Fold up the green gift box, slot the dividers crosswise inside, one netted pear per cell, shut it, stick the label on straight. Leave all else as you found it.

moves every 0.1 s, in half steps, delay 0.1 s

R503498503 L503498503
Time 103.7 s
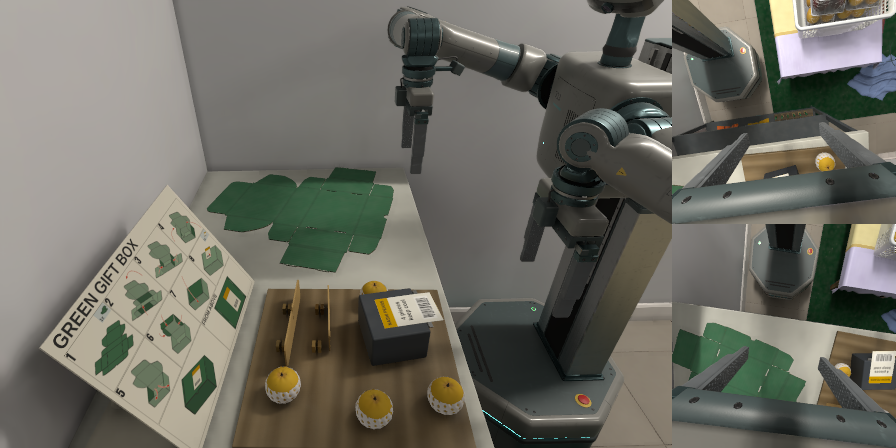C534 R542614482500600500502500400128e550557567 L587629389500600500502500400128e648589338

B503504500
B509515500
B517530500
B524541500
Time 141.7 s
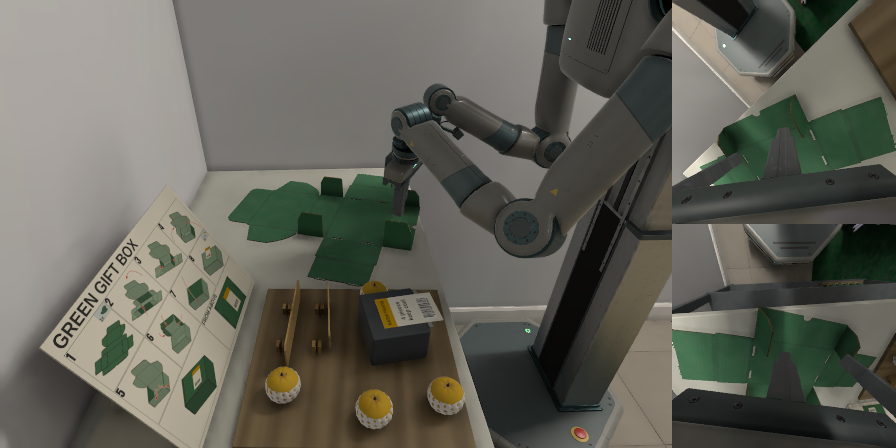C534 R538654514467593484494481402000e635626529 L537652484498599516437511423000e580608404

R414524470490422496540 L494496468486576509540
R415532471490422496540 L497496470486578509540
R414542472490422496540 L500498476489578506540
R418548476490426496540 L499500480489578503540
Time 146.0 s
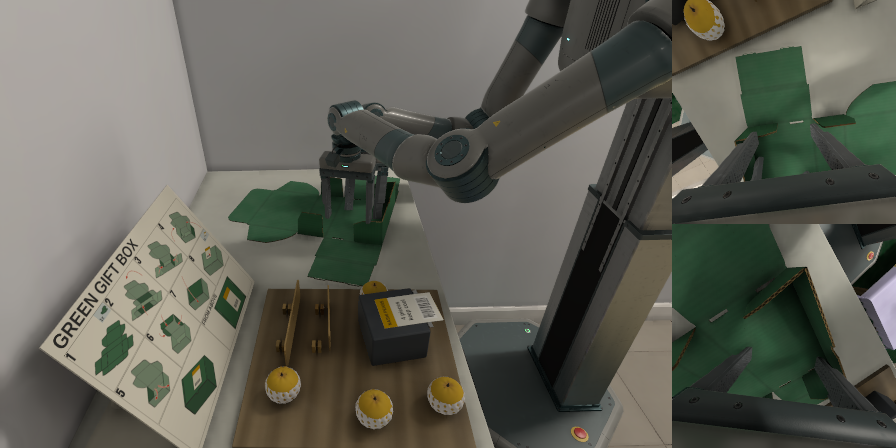C534 R515663507491592461559473424116e603621545 L505656483502600499403502526096e552584414

R562426483 L506508497502500504500
R585472475
R574532479499498499500e566518490
R542576487e553514492
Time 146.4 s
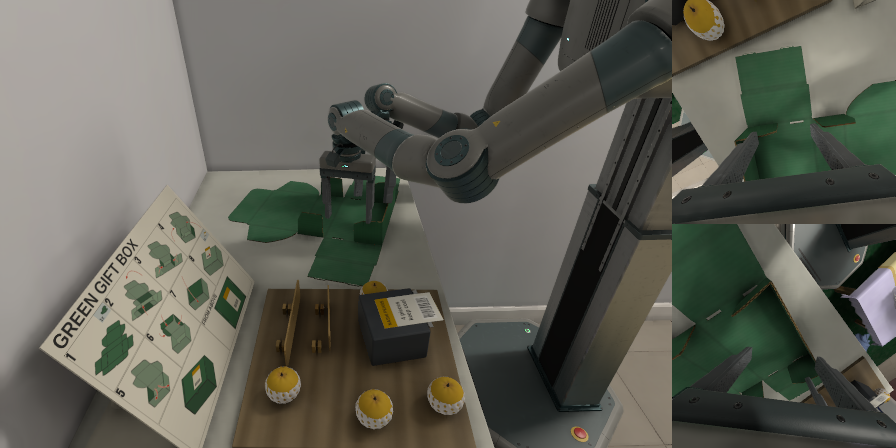C534 R525656504492591460559472424116e610622545 L505656483501600500404501526095e553584414

R511596497
R496596502
R493566502
R497536503
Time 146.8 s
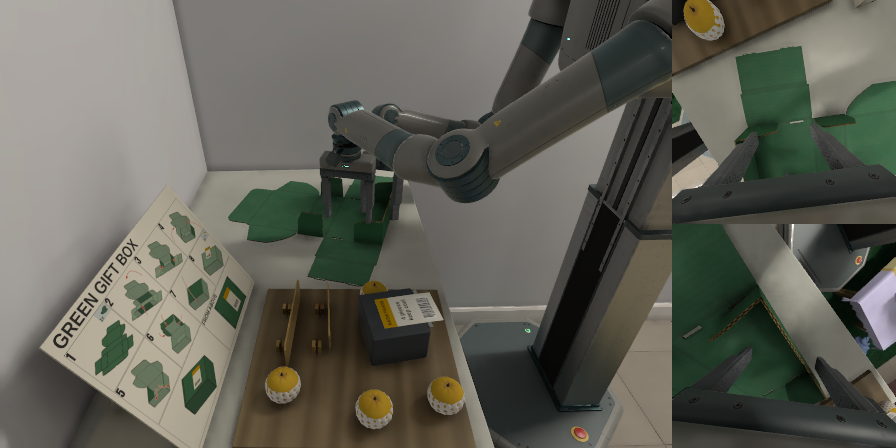C534 R526668503492591460559472424115e614623544 L505656483501600500404501526095e553583414

hold
R499526501
hold
hold
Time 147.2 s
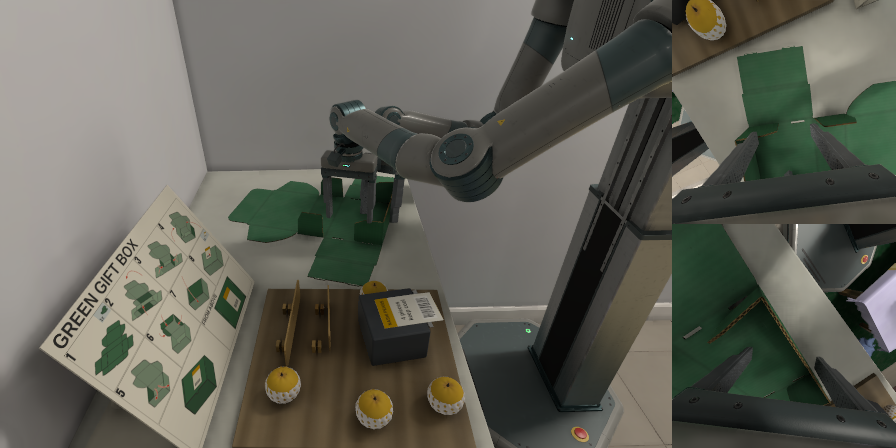C534 R526669503490592462559475423114e614623544 L505655483501600500403501526095e553583414

hold
hold
L500490497
L492470500500500506500
L452464510503500514500
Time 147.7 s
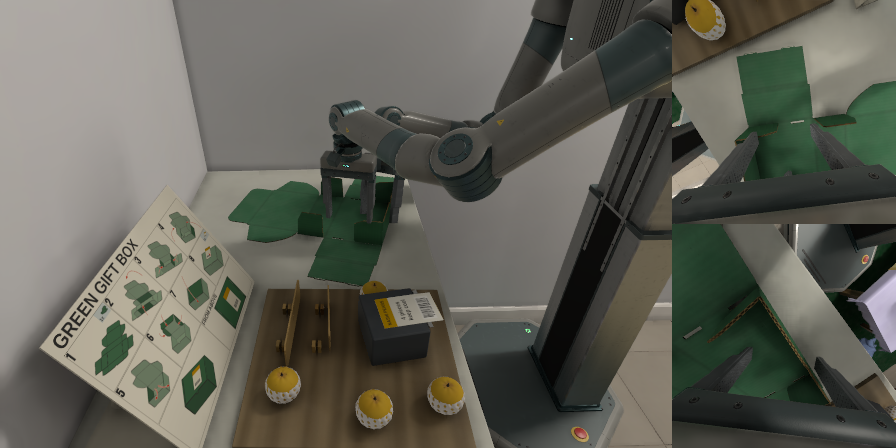C534 R526669503490592463559475423114e614623544 L506655483501600500403501526096e552583413

L409470525505500524500
L380488536507500528500
L373502538508500527500
L392520531
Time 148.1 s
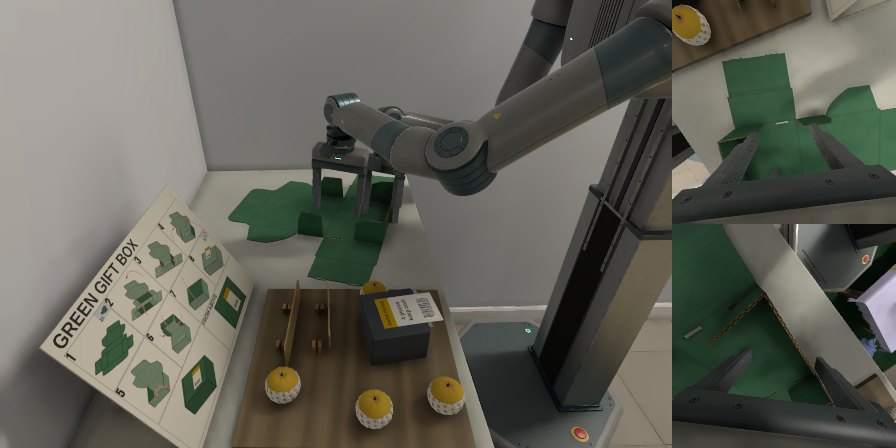C534 R526669503490592463559475423115e614623544 L492651486490599503404489526096e549579418

L423540522503500511500
L461568513
L489584503
L513572495
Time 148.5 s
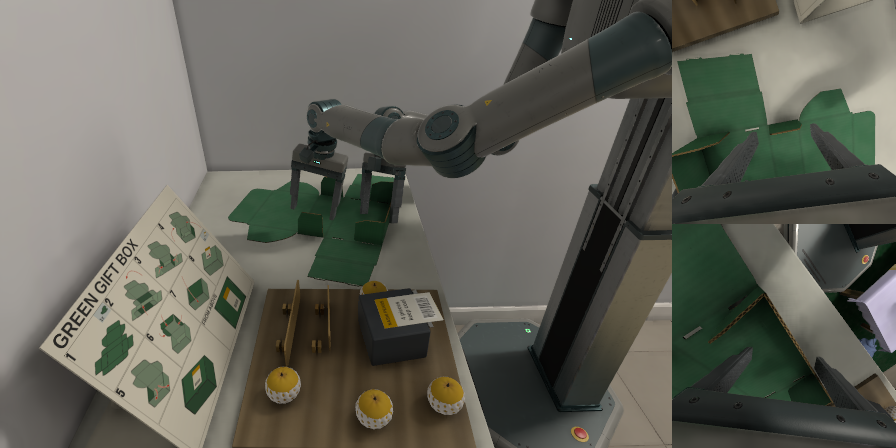C534 R526669503490592463559475423115e614623544 L481657490484599505405483525096e549578427

L528542493
L532506492499500499500
L534480493498500493500
L542470490495500487500
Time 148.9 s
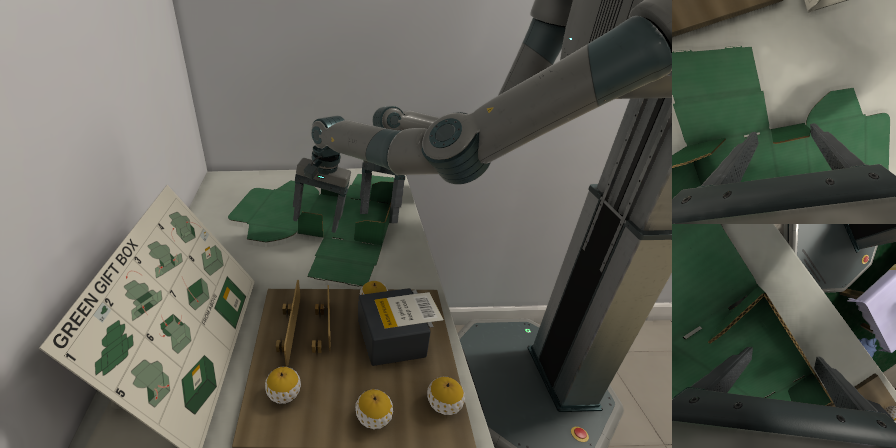C534 R526669503490592463559475423115e614623544 L483663489482598505405482526096e551582424

L550466487495500485500
L562466483495500482500
L570468480495500482500
L578476477495500482500e504504460
